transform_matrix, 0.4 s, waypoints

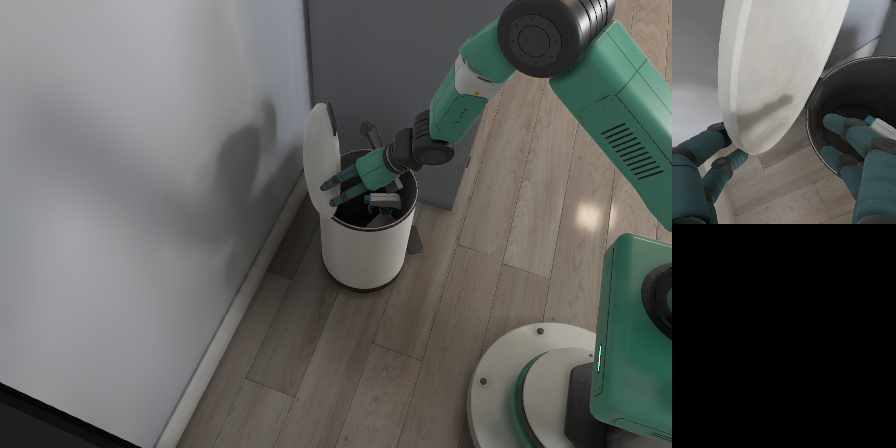R 635 -154 495, 61 3 -79, -41 -84 -35, 79, tips 18 -48 146, 18 46 146, -18 47 147, -18 -47 146. Camera 431 441 1336, 19 -50 -84, -94 -34 -1
matrix: 0.675 -0.411 0.612 0.635 -0.538 -0.843 0.027 -0.154 0.505 -0.347 -0.790 0.495; gripper: 0.079; thumb: 0.018 -0.048 0.146; index: 0.018 0.046 0.146; middle: -0.018 0.047 0.147; ring: -0.018 -0.047 0.146

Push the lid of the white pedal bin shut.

matrix: 0.539 -0.564 0.625 0.561 -0.679 -0.730 -0.073 -0.204 0.498 -0.385 -0.777 0.527; gripper: 0.078; thumb: 0.018 -0.047 0.146; index: 0.018 0.047 0.146
